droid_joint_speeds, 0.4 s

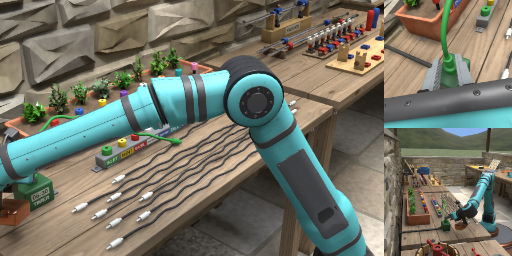R joints -55 26 83 -57 94 -65, 659 533 908, 55 -68 -48, -78 -63 0, 26. Camera -297 969 1527, 61 -65 -46, -72 -69 1

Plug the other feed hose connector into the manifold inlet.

[-0.15, 0.03, -0.28, 0.12, 0.25, 0.30, 0.76]
